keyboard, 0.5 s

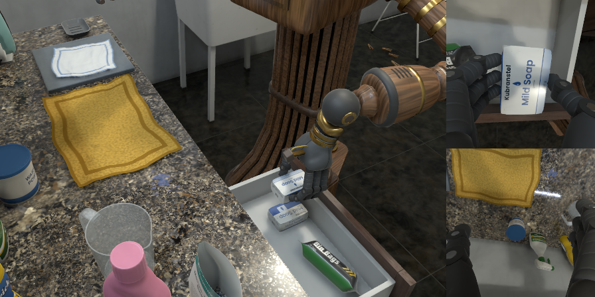R -253 325 835, 0 100 0, 67 0 -74, 126, tips 0 -75 145, 23 74 147, 0 74 147, -23 74 147. L 162 764 715, -32 95 -3, -47 -13 87, 55, tips 0 41 145, 23 -30 147, 0 -31 147, -23 -32 147. Camera 1625, 0 67 74, 100 0 0

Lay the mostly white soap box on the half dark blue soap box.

R> r1 w1 L> d1 f56 s1 x14
